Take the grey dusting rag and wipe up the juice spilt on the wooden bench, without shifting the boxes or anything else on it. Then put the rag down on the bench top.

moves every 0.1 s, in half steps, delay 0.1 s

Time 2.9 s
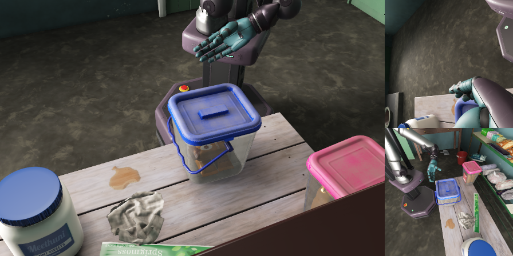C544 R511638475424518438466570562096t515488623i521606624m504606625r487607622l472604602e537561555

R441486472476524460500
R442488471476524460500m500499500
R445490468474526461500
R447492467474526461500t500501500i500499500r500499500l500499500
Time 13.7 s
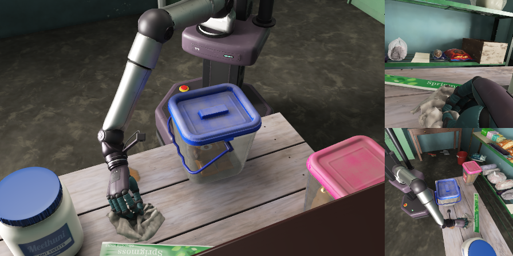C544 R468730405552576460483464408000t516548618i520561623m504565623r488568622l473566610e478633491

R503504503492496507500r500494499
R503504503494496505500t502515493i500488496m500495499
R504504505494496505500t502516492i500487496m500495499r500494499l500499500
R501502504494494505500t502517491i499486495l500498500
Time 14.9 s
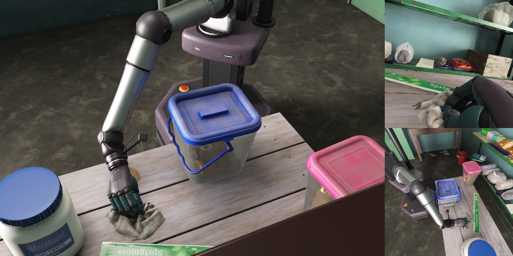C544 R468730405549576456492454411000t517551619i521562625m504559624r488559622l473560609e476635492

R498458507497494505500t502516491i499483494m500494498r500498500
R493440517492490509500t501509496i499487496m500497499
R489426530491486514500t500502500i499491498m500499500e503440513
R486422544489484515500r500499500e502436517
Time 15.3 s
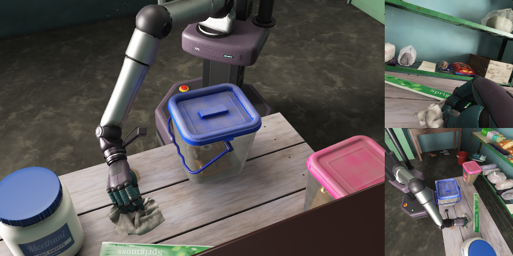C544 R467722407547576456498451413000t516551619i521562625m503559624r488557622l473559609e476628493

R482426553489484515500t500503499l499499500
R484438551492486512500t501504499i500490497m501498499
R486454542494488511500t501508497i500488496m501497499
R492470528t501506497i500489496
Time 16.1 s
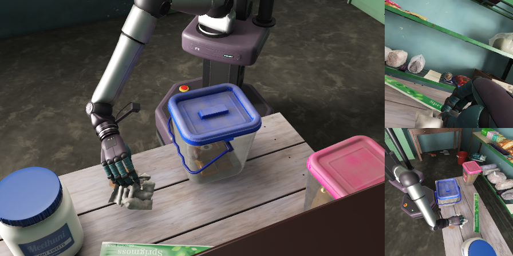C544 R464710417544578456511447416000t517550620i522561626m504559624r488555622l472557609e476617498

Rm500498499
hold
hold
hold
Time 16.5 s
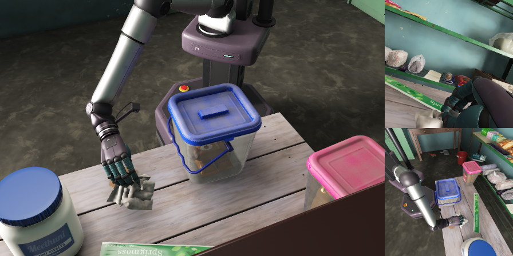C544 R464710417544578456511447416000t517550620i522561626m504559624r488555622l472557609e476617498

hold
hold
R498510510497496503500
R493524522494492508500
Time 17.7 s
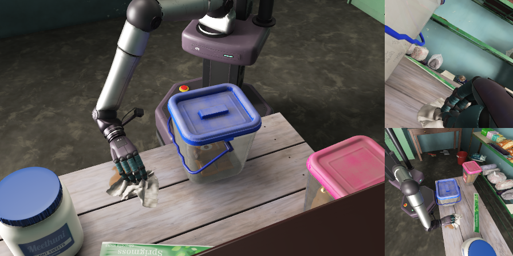C544 R467730439539580455531442425000t516550620i522561626m504559624r488555622l472557609e469627499

R472506593
R438502575t500507498i499489496m500497499
R408500543t500505498i499490496m500498499
R390500508e464542523
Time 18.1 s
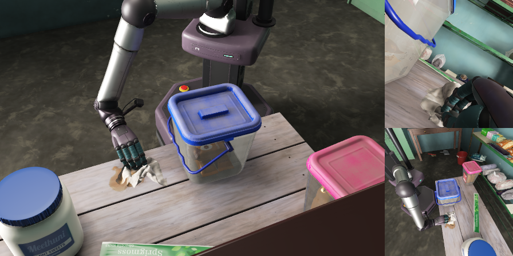C544 R460731451539580455531442425000t516550620i522561626m504559625r488555622l472557609e464627504

R389500470e472554514
R402498439i499490497e483560504
R433498415t501508497i499488496m500496499e495558494
R468498403t501512495i499486495m501495498e508548485
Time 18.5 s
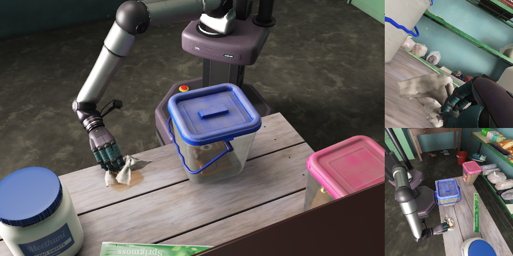C544 R443731444540580455531442425000t516550620i522561626m504559625r488555622l472557609e460637506

R513498406t502515493i498484494m501494498e520528474
R552498420t502518490i498482493m501494497e531504468
R586498449t502516491i498483493l500499500e542476463
R609498482t501509496i499487496m500496498
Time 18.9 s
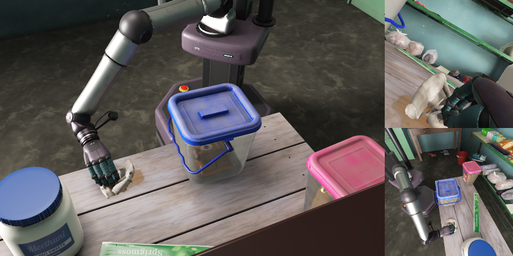C544 R448731431540580455531442425000t516551620i521561626m504559625r488555622l472557609e464639501

R613498520t500504498i500489497m500497499
R604498552
R577498582t501507497i499488496m500496499r500499500
R544498597
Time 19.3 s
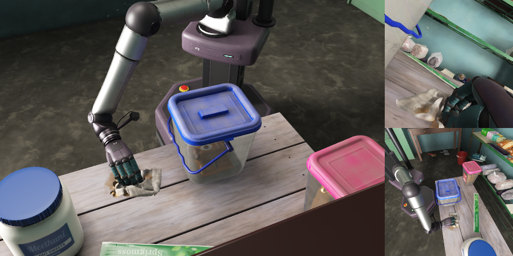C544 R465731436539580455531442425000t516550620i522561626m504558625r488555622l472556609e469629499

R499498596t501511495i499486495m500496498e482482521
R460498585t502514493i499484494m501495497
R424500559t502517491i499482493m501494497
R402500530t501511495i499486495m501496498
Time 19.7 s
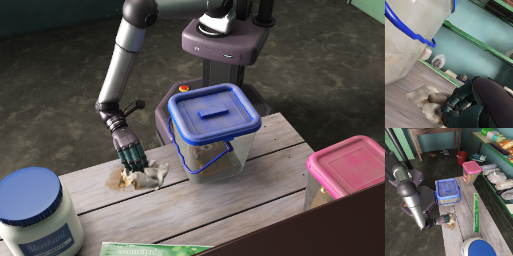C544 R462731450539580455531442425000t516550620i521561626m504558625r488554622l472556609e465627503

R393500490t500506498i499489496m500497499
R397498458
R424498428e490556498
R455498412t501509496i499486495m501495498e505552485
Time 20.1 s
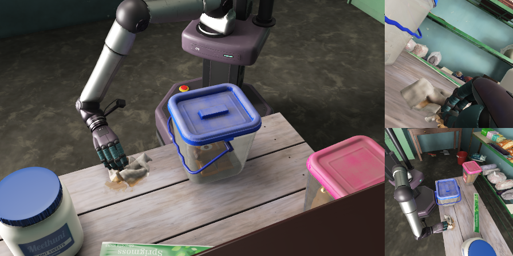C544 R445731446540580455531442425000t516551621i521562626m504559625r488554622l472556609e460635506

R499498408t501512494i499484495
R537498417t502516492i499483494m501493497
R572498445t501509496i499487495m500495498l500499500
R594498477t500506497i499488496m500496498r500499500
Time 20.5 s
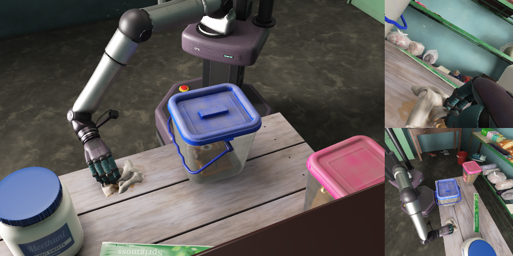C544 R448731432540580455531442425000t516551621i522561626m504559625r488554622l472556609e463638502

R601498515e533448480
R595498545e525446489
R567498571e513454499
R535498583e498470510
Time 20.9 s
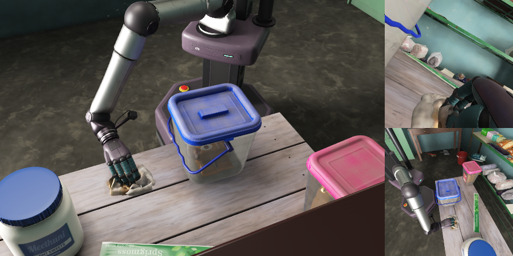C544 R463731437539580455531442425000t516550621i521561626m504558625r488553622l472556609e468630499

R493498580t501508496
R457498567t501512495i499485495m500495498
R428498539t500507498i499488496m500496499
R413500510
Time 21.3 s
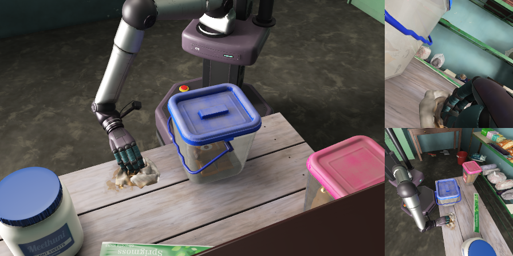C544 R459731448539580455531442425000t516550621i522561626m503558625r488553622l472556609e464628503

R417500475m501496498
R430500450l500499500
R462498432i499487496r500499500e504538489
R495498430t501509496i499486495m500495498e514528480
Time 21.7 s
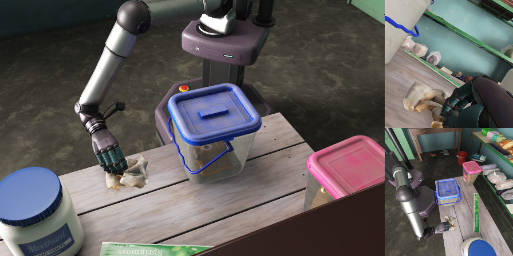C544 R447731442540580455531442425000t516551621i522562627m504559625r488553622l472555610e461635504

R531498441t500507497i499487496e524508473
R557498458
R561498479
R553498494
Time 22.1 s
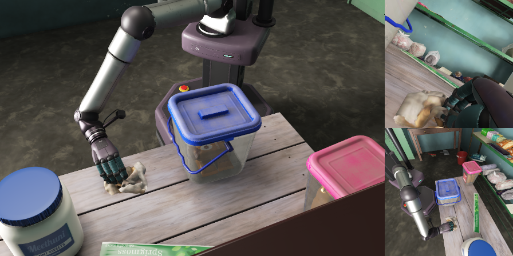C544 R453731434540580455531442425000t516550621i522562627m503558625r488552622l472555609e465635501

R534500502
R518498503
hold
hold
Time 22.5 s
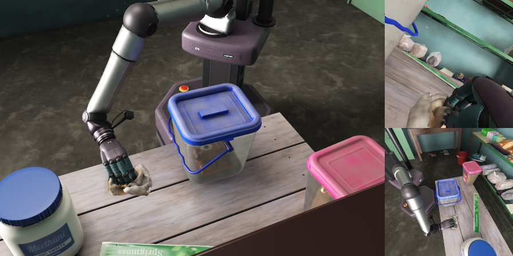C544 R458731434540580455531442425000t516550621i522562627m503558625r488552622l472555609e466633500

hold
hold
R489496499
R472496498
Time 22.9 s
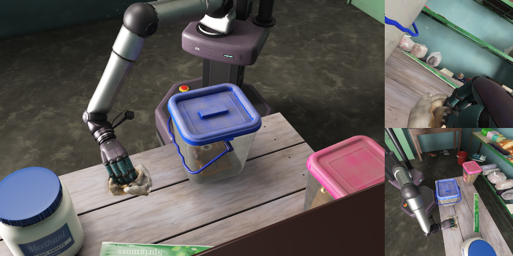C544 R457731434540580455531442425000t516550621i522562627m503558625r488552622l472555609e466633500

R449496502
R431496510
R433496527
R450496543e477512520
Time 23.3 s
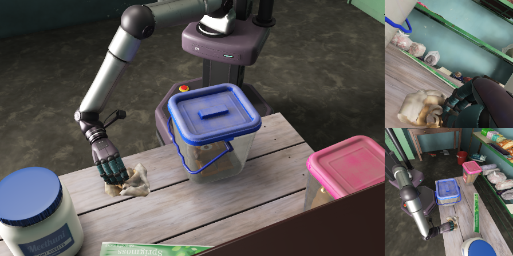C544 R448730435540580455531442425000t516550621i522562627m503558625r488552622l472555609e463636503

R485498556e488492513
R516498558e498476507
R547498544e509466498
R566498527e518466490
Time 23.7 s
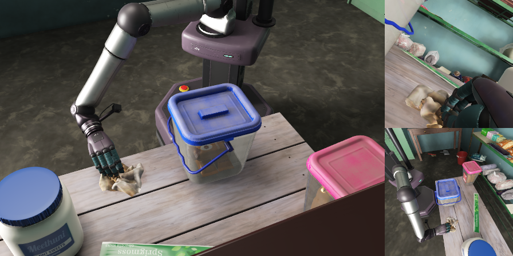C544 R448730444540580455531442425000t516550621i522562627m503558625r488552622l472555609e462633504

R574498499
R568500478
R546498455
R522498446
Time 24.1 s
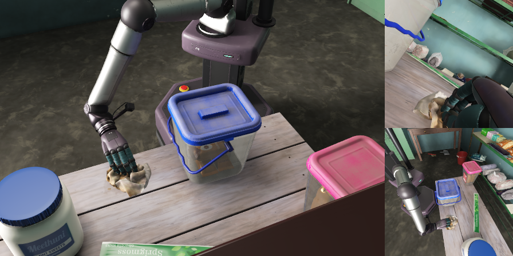C544 R459730442540580455531442425000t516550621i522562627m503558625r488552622l472555609e466630501

R489498448
R464498459
R446498484
R438498509
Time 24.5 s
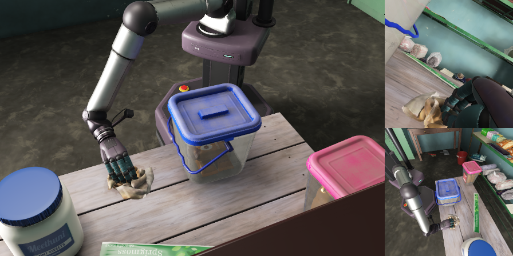C544 R455730434540580455531442425000t516550621i522562627m503558625r488552622l472555609e465633501

R449500542e478516517
R469498564
R505498578
R534498582
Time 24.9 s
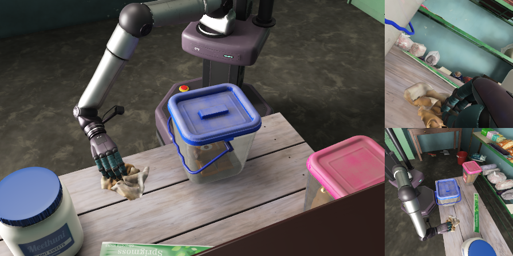C544 R449730443540580455531442425000t516550621i522562627m503558625r488552622l472555609e462633504

R566498567
R586500547e519462491
R593498512t501509496i499486495m501495498e530470479
R588498479t500508496
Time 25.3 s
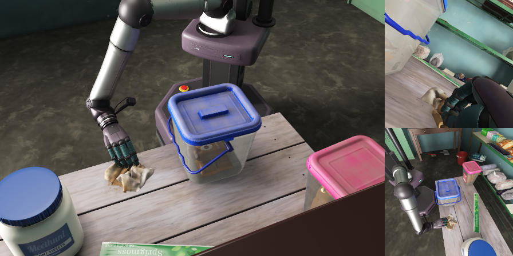C544 R461730451539580455531442425000t517550621i522562627m503558625r488552622l472555609e464627504

R565498446t500509496
R534498420t500508497i498487496
R489498406
R453500403m500496498
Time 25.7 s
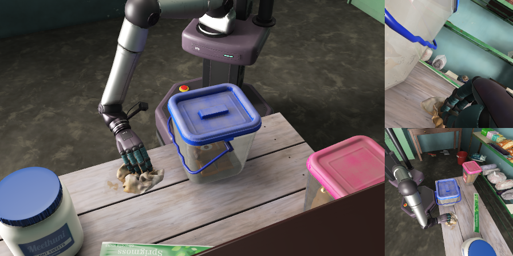C544 R468730440540580455531442425000t516550621i522562627m504558625r488552622l472555609e469627500

R416498419m500495498l500499500e491560492
R395498440t501510496i499485495
R384498477t501513494i499483494m501494497
R387498511t502517492i499481493m501493497
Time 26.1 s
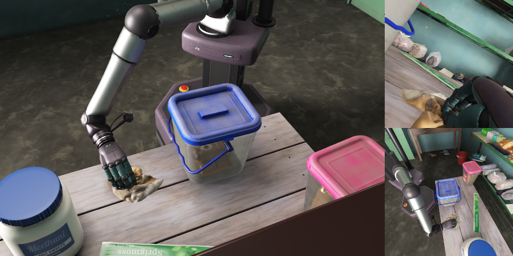C544 R453730429540580455531442425000t517551622i522562627m503558626r488552622l472554609e466636500

R407498549t502520489i498479492m501491496r500499500
R435498578t501518490i498480492m501492496
R478498596t500510495i498484495m500495498e477476528
R519498603t500508496i498486495e492454518
